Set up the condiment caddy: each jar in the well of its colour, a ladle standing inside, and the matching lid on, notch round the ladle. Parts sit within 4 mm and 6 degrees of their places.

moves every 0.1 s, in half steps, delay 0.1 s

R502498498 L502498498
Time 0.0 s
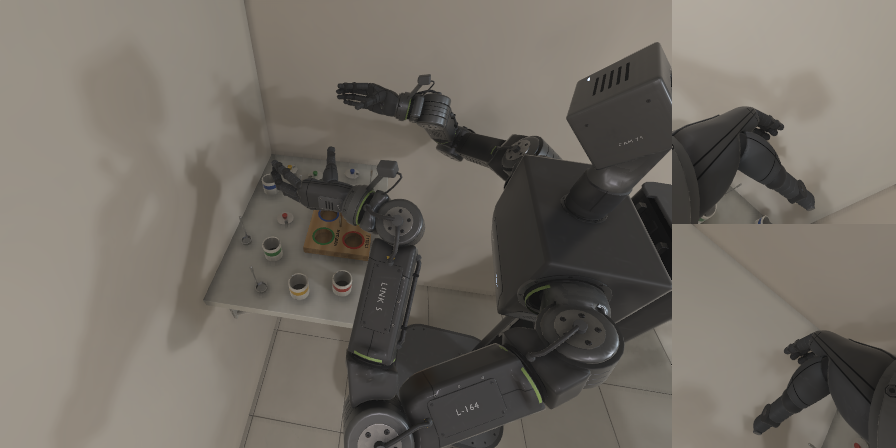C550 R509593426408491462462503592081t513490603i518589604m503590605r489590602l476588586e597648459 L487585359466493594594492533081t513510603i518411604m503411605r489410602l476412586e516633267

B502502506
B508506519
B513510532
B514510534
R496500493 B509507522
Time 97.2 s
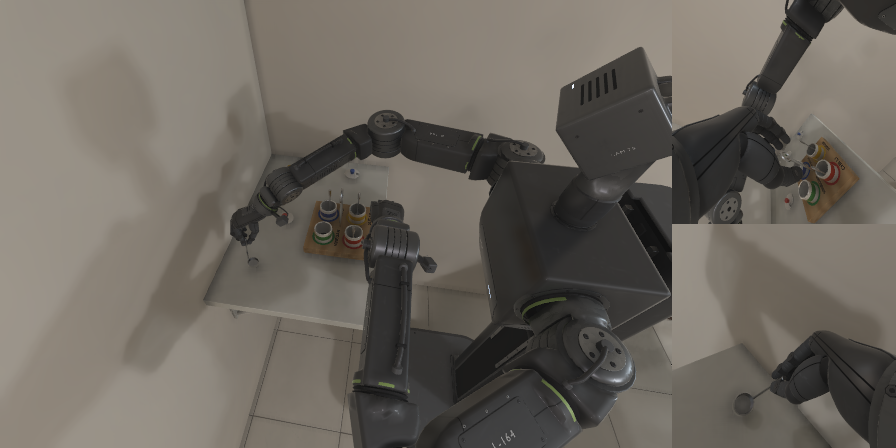C550 R441669376486598485404483480001t513529604i518543606m503544604r489540602l477541592e534618425 L527631358490592538473534410033t513483604i518438605m503438606r490438602l477436591e518608248

R516520456498456500500
R514530467498468500500
R510532480
R506526491500492500500
R504516497
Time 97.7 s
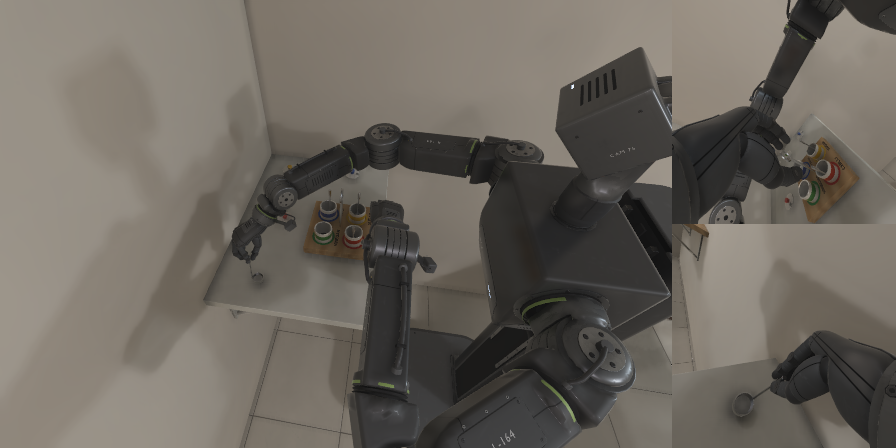C550 R444674367491598480415482451001t513529604i518543606m503544604r489540602l477541592e533625421 L527631358490592538473534410033t513483604i518438605m503438606r490438602l477436591e518608248

hold
hold
hold
hold
Rt500498500m500501500
Rt500497500
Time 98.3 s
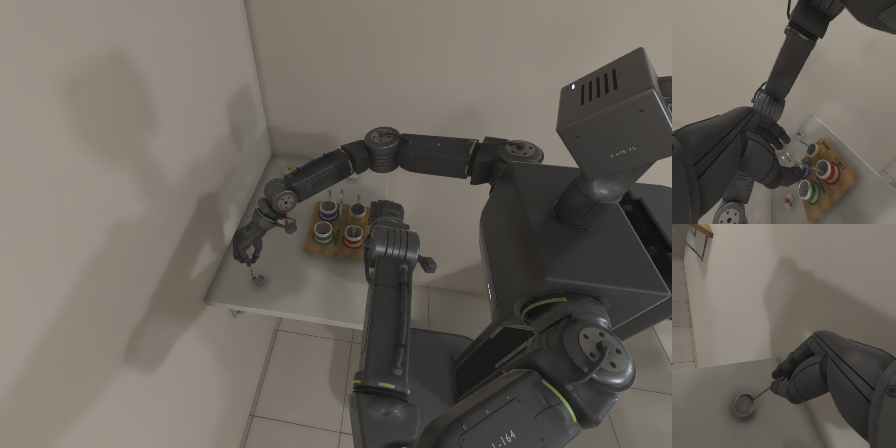C550 R444676366491598481415482450001t513530604i518543606m503544604r489540602l477541592e533626420 L527631358490592538473534410033t513483604i518438605m503438606r490438602l477436591e518608248

Rt500497500
Rt500496501m500501500
Ri500501500
Rt499498500
Rt499499500i500501500m500501500
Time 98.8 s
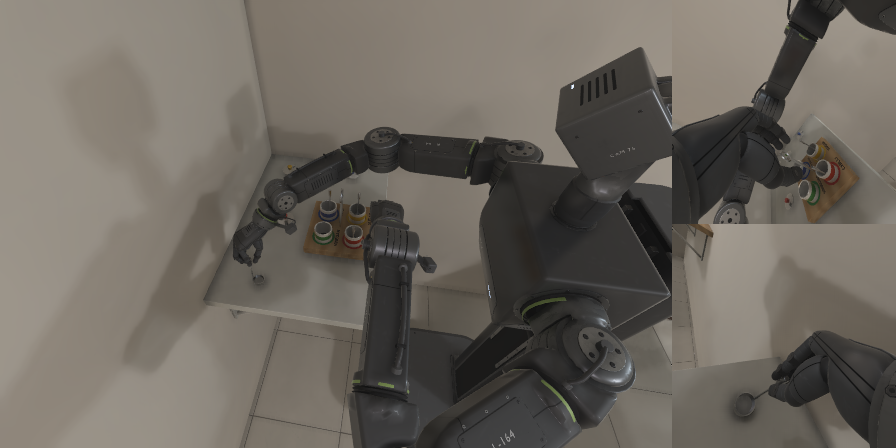C550 R444677366491598481415482450006t512525605i517541605m503546605r489540602l477541592e533626421 L527631358490592538473534410033t513483604i518438605m503438606r490438602l477436591e518608248

Ri500501500m500501500
Rt500499500i500501500m500501500
Ri500501500m500502500
Ri500501500
Ri500501500
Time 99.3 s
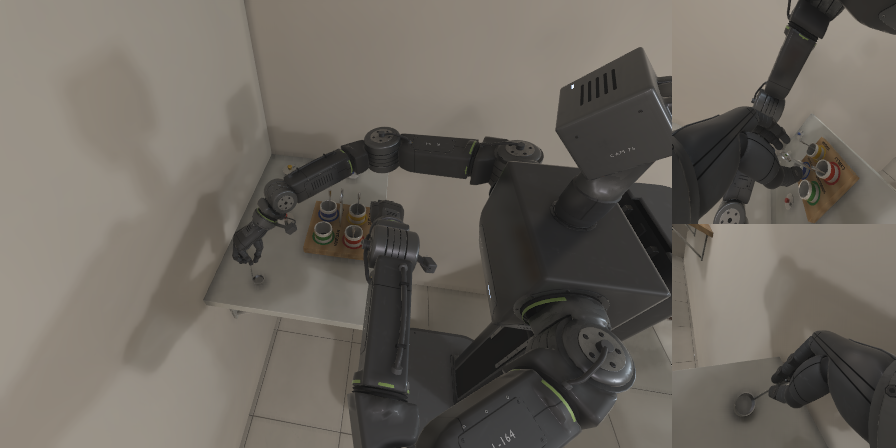C550 R444677366491598481415482450006t512524605i517537603m503548605r489540602l477541592e533626421 L527631358490592538473534410033t513483604i518438605m503438606r490438602l477436591e518608248

Ri500501500
Rt501504500i500508503m500503501r500509500l499505500
Rt501499500i501522503m500508501r500514500l500515500
R504496499t501492500i501525503m500512501r499521501l499520500
Ri501519500m500511500r501514500
R504492501r501509500l500508500
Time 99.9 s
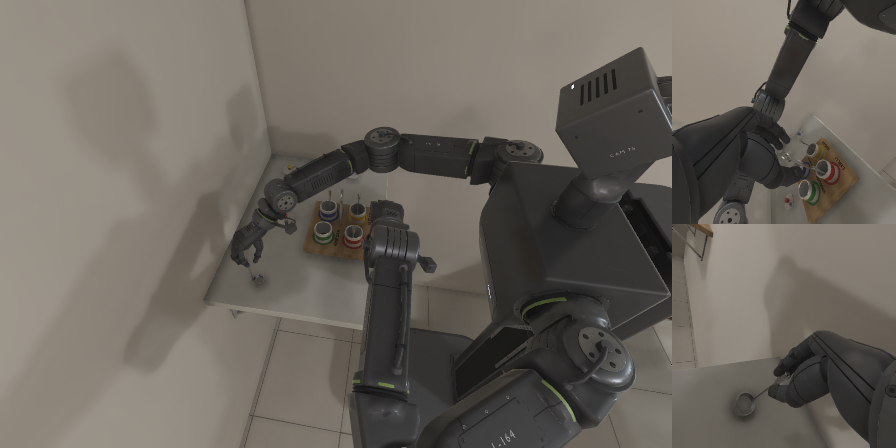C550 R444677366491598481415482450019t513522605i517552606m503556606r489554602l476554592e533626421 L527631358490592538473534410033t513483604i518438605m503438606r490438602l477436591e518608248

R504486501l501505500
R504476499500502502500i500502500r500502500
R504468497505510503500
R504464497511520506500e497450505
R505468497518536509500
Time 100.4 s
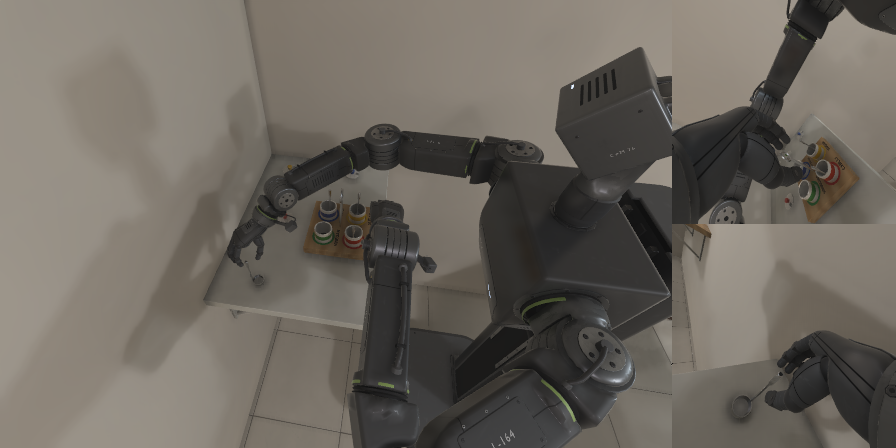C550 R444673366490598482414482452034t513516605i518562606m503563605r490563602l477564592e533624422 L527631358490592538473534410033t513483604i518438605m503438606r490438602l477436591e518608248

R507474495524546509500
R507478493524548509500
R505482493522546508500
R501490496518534507500
R502500498513522504500
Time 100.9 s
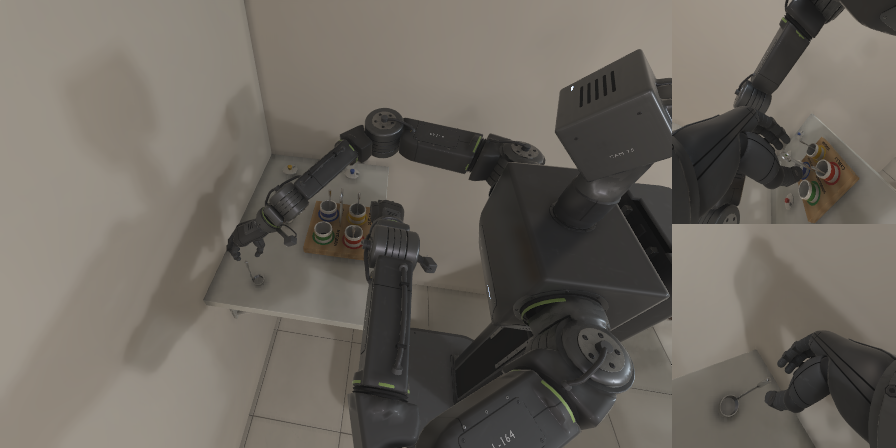C550 R445668366482598502404483477034t513516605i518563606m503563605r489563602l477564592e531613419 L527631358490592538473534410033t513483604i518438605m503438606r490438602l477436591e518609248

hold
hold
R502500500500502500500
hold
hold
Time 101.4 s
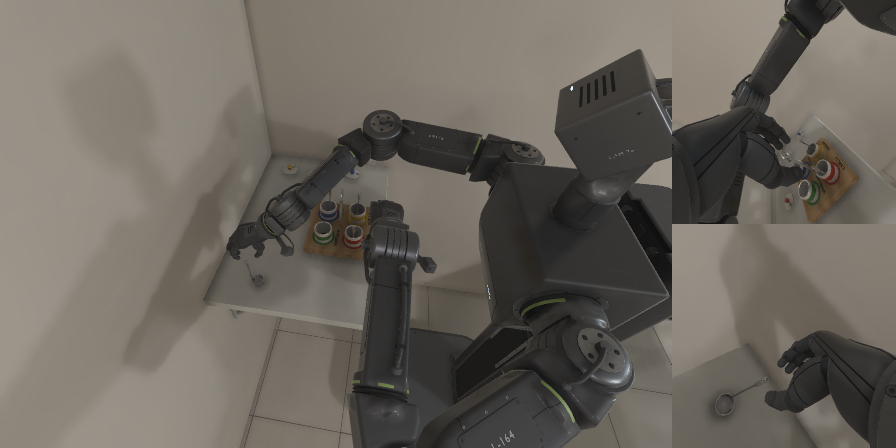C550 R445668366481598509403482486034t513516605i518563606m503563605r489563602l477564592e530612416 L527631358490592538473534410033t513483604i518438605m503438606r490438602l477436591e518609248

R498494498500496502500
R491492498500492502500
R491494498500490500500
R494502499500490498500
hold
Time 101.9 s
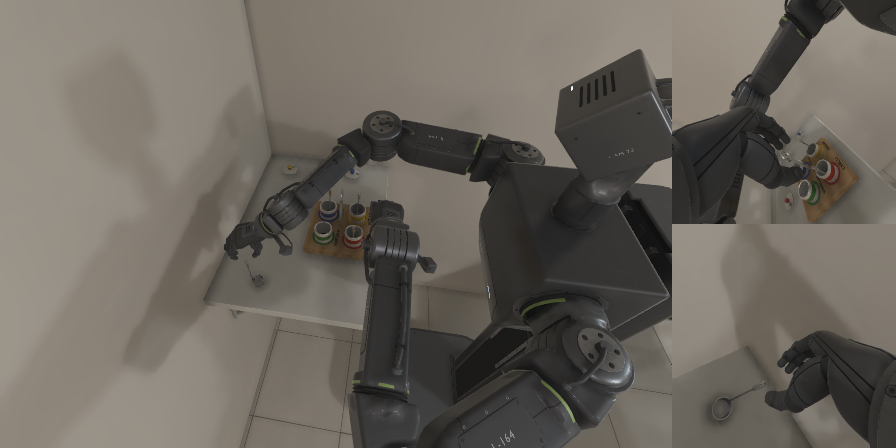C550 R443667365480598509403482482034t513516605i518563606m503563605r489563602l477564592e530613415 L527631358490592538473534410033t513483604i518438605m503438606r490438602l477436591e518609248

hold
R502500500
hold
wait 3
R504512499t500506500i500494500m500495500r500495500l500496500
R504526499e496508493
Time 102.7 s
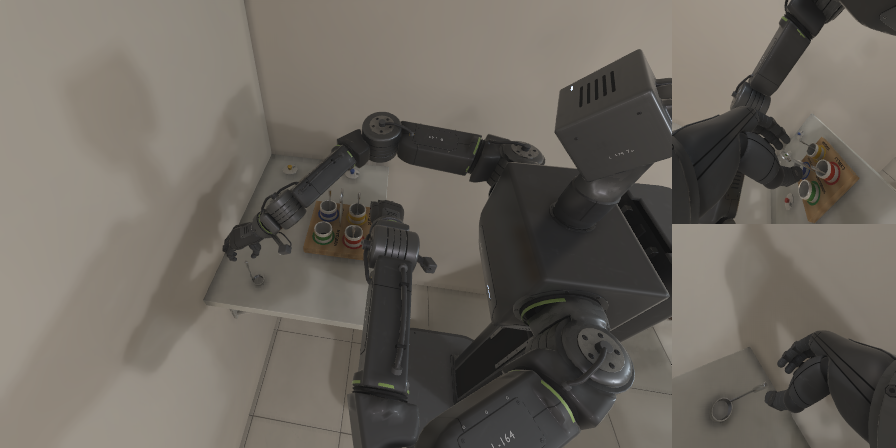C550 R442668365481598508404483480034t513516605i518563606m503563605r489563602l477564592e530613415 L527631358490592538473534410033t513483604i518438605m503438606r490438602l477436591e518609248

R504538499500498500500t500506500i500494500m500495500r500495500e498516492
R504540499t500505500i500494500m500495500r500495500l500496500
R504532501t500504500i500494500m500495500r500495500l500495500
R502520500t500504500i500494500m500495500r500495500
R502510500500500502500t500505500i500493500m500494500r500494500l500494500
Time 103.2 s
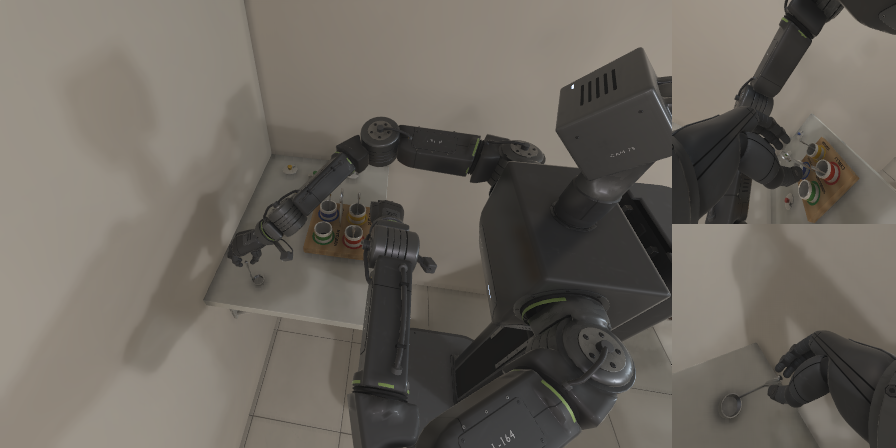C550 R443675365481598508404483479017t513524605i518553606m503555605r489555602l477558592e529616414 L527631358490592538473534410033t513483604i518438605m503438606r490438602l477436591e518608248

Rt500505500i500493500m500494500r500494500l500494500
Rt500505500i500493500m500494500r500494500l500494500
Rt500505500i500495500m500494500r500494500l500494500
Rt500505500i500496499m500494500r500494500l500494500
Rt500504499i499496499m500499499r500493500l500491500
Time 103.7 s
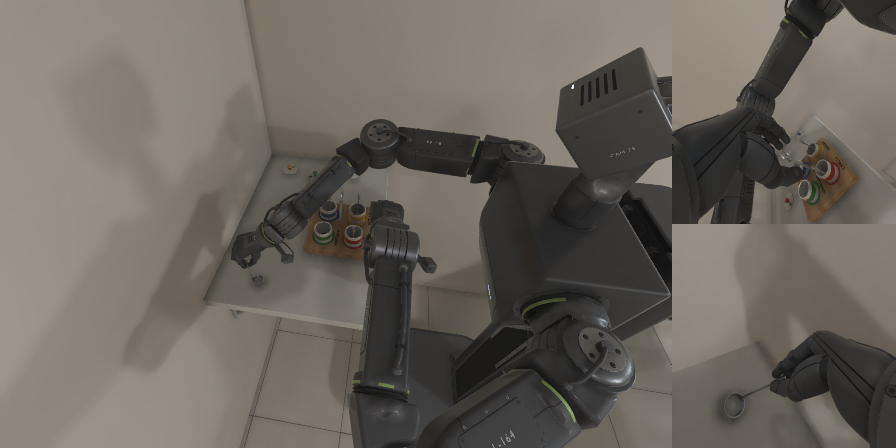C550 R443677365480598508404482479002t513530605i518544606m503546606r489546603l477549592e529617414 L527631358490592538473534410033t513483604i518438605m503438606r490438602l477436591e518608248

Rt500504498i500499499
Rm501499498
hold
Rt500504499i500498500m500496499r500499499
hold
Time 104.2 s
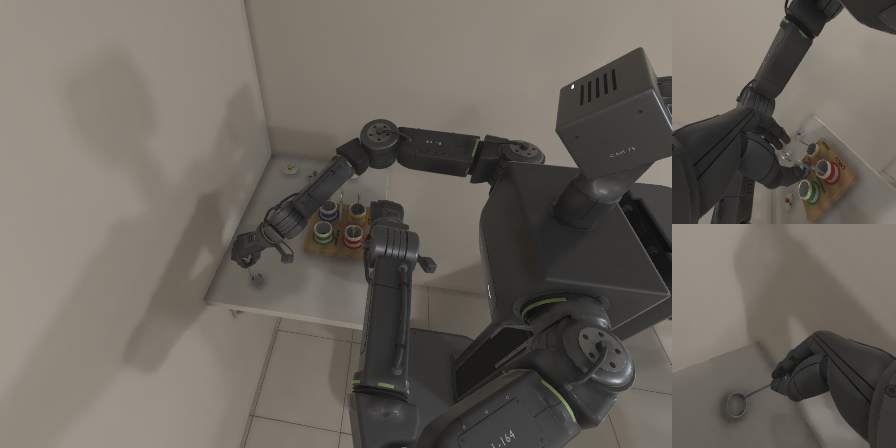C550 R442677365480598508404482479000t513532604i518542605m504547606r489539603l477540592e529617414 L527631358490592538473534410033t513483604i518438605m503438606r490438602l477436591e518608248

R504494501
R504482501
R507468505500494500500
R526456517500480500500
R549452533500462500500
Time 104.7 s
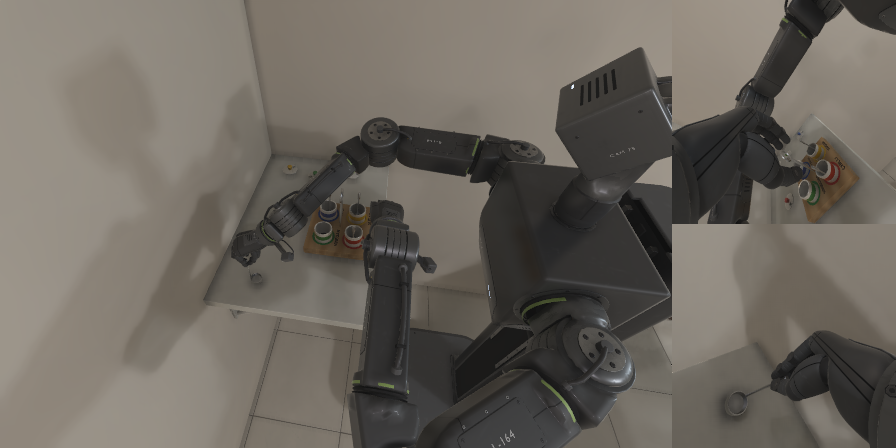C550 R443674365480598508404482478000t513532605i518541605m503545606r489538602l477540592e530616415 L527631358490592538473534410033t513483604i518438605m503438606r490438602l477436591e518608248

R566456544500448500500
R573464549500440498500
R571470549500436498500e552470577
R571474547500436498500
R568472544498436500500
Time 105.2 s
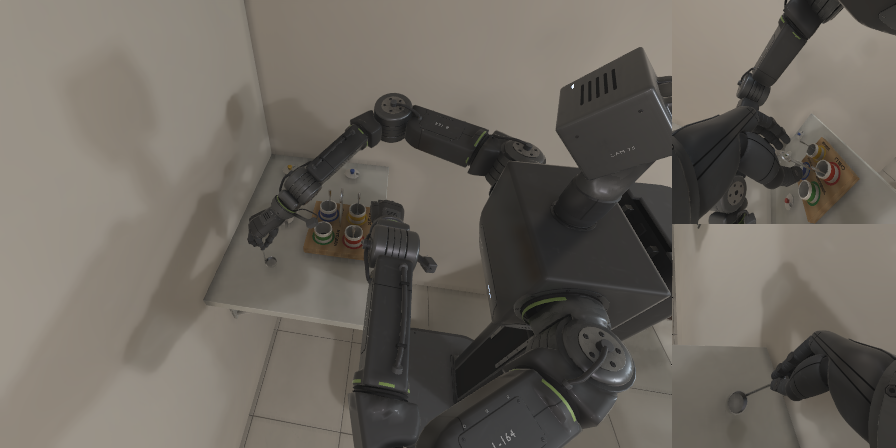C550 R455666374479598501419483444000t513532605i518541605m503545606r489538602l477540592e539609433 L527631358490592538473534410033t513483604i518438605m503438606r490438602l477436591e518609248

R570472543498436500500
R570470543498434500500
R570470543498434498500
R569468541498432498500
R571468539498432500500e525516522
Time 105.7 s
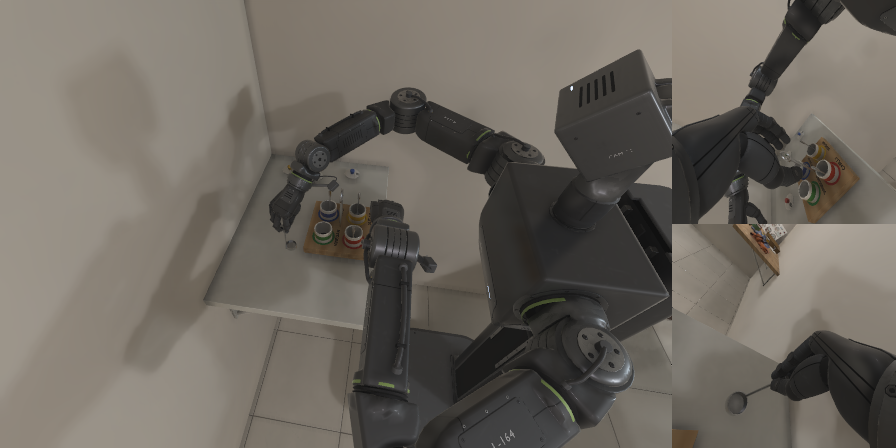C550 R470660383481598491454483413000t513532605i518541605m503545606r489538602l477540592e551614446 L527631358490592538473534410033t513483604i518438605m503438606r490438602l477436591e518609248

R571470541500434500500
R570474543500436500500
R568490546500442498500
R565504548500450498500
R551514539500468498500
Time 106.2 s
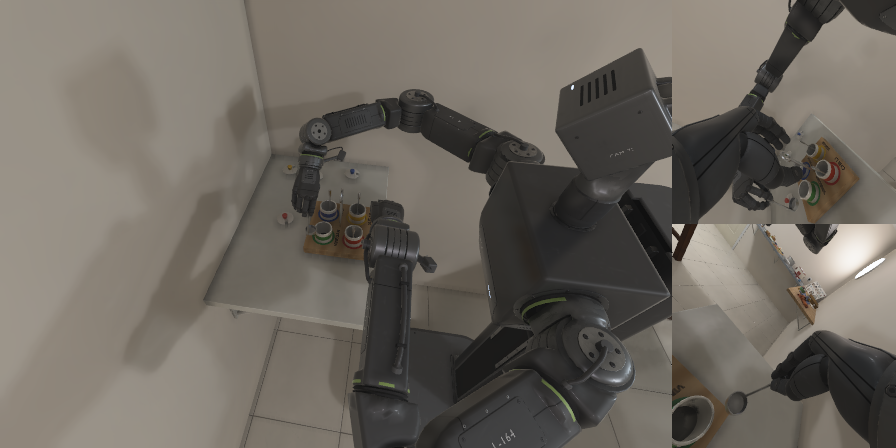C550 R485655392486598483500482402000t513532605i518541605m503545606r489538602l477540592e557616451 L527631358490592538473534410033t513483604i518438605m503438606r490438602l477436591e518609248

R534518526500482498500
R517512513
R507506505
hold
hold
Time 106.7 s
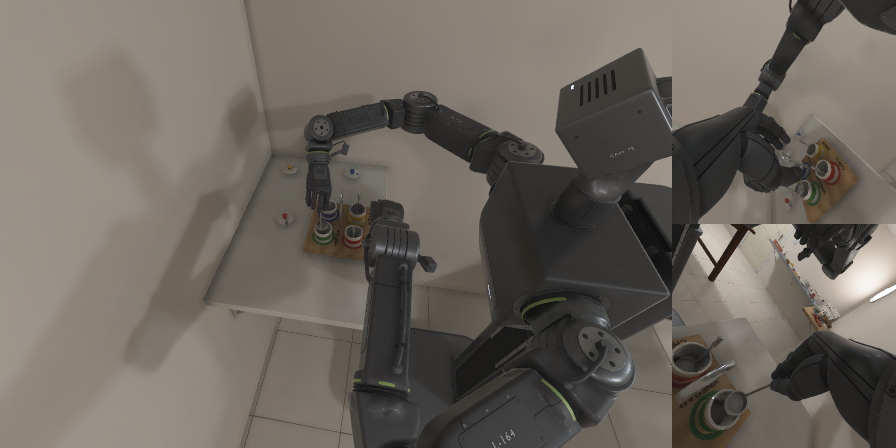C550 R492657398490598480515482403000t513532605i518541605m503545606r489538602l477540592e560618453 L527631358490592538473534410033t513483604i518438605m503438606r490438602l477436591e518609248

hold
hold
hold
hold
R502500498
